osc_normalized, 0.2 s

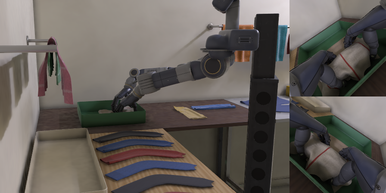R 642 -197 24, -17 16 -97, 70 72 0, 84, tips 15 -3 124, 21 96 125, 4 96 125, -13 96 122, -28 97 106. L 586 -114 23, 7 -22 -97, -95 -31 0, 77, tips 15 -1 125, 21 -94 125, 4 -92 125, -12 -92 122, -28 -94 107. Base. Camera -28 1544 468, 29 -94 -19, -96 -29 0

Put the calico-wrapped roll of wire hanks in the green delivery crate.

[-0.002, 0.000, 0.005, -0.020, 0.034, 0.000, -0.76, 0.000, 0.000, 0.000, 0.000, 0.000, 0.000, 0.000, 0.000, 0.000, 0.000, 0.000, 0.000, 0.000, 0.000, 0.000, 0.003, 0.000, 0.013, -0.009, 0.037, 0.001, -0.77, 0.000, 0.000, 0.000, 0.000, -0.010, 0.001, 0.000, 0.000, 0.000, 0.000, -0.005, -0.005, 0.000, 0.000, 0.000, 0.000, 0.000, 0.000]
